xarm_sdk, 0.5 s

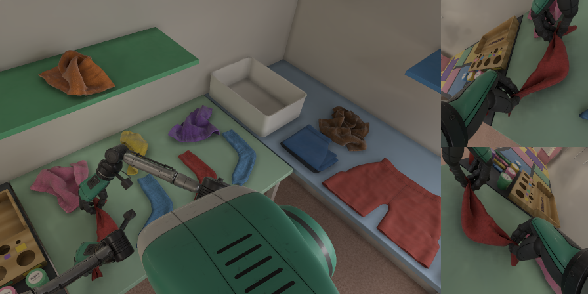R 614 32 44, 0 1 -100, 7 100 1, 2, tips 16 41 123, 21 58 125, 4 58 125, -13 55 122, -27 57 109. L 442 118 43, 0 0 -100, -80 -60 0, 1, tips 15 -43 122, 21 -59 125, 4 -59 125, -12 -55 121, -28 -57 109. Base. Camera -60 179 1015, 48 -50 -72, -65 -76 9
right.set_servo_cartesian([613.9, 31.9, 43.8, 179.4, -0.1, 175.9])
right.set_gripper_position(17)
right.move_thumb(15.7, 41.0, 122.5)
right.move_index(21.1, 58.4, 124.5)
right.move_middle(4.5, 57.6, 124.8)
right.move_ring(-12.6, 55.2, 121.7)
right.move_little(-27.1, 56.7, 109.2)
left.set_servo_cartesian([442.0, 117.7, 42.8, 179.8, 0.1, -53.2])
left.set_gripper_position(9)
left.move_thumb(15.5, -42.9, 122.3)
left.move_index(20.9, -58.7, 125.1)
left.move_middle(4.2, -59.1, 124.8)
left.move_ring(-12.1, -55.5, 121.5)
left.move_little(-27.5, -57.3, 109.4)
base.move(0.0, 0.0, 0.0)

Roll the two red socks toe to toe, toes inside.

right.set_servo_cartesian([613.5, -6.4, 77.3, 179.4, -0.2, 175.9])
right.set_gripper_position(0)
right.move_thumb(15.7, 47.0, 120.5)
right.move_index(21.1, 54.4, 123.5)
right.move_middle(4.5, 56.4, 124.4)
right.move_ring(-12.6, 54.2, 121.7)
right.move_little(-27.1, 55.7, 109.2)
left.set_servo_cartesian([441.8, 78.2, 76.1, 179.8, 0.1, -53.3])
left.set_gripper_position(2)
left.move_thumb(16.5, -48.9, 120.4)
left.move_index(21.0, -54.3, 123.6)
left.move_middle(4.2, -58.4, 124.6)
left.move_ring(-12.1, -54.5, 121.5)
left.move_little(-27.3, -57.8, 109.4)
base.move(0.1, 0.0, 0.0)
